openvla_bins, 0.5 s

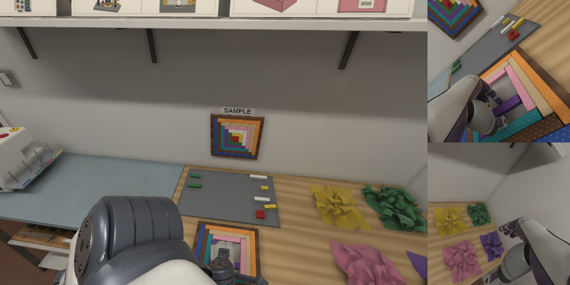R 448 45 308, 0 81 58, 86 -30 42, 96, tips 15 -12 123, 21 106 124, 4 106 125, -13 107 122, -28 104 102. L 45 420 637, 0 79 62, -13 61 -78, 11, tips 15 -29 124, 15 -66 125, 7 -44 67, -10 -41 59, -22 -41 53. Base. Camera 739, 0 -81 -58

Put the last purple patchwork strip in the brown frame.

128 128 128 128 128 128 255 128 128 128 128 128 128 128 128 128 128 128 128 128 128 128 128 124 127 68 125 135 32 128 128 128 128 126 128 128 129 131 128 129 132 128 129 132 128 128 128
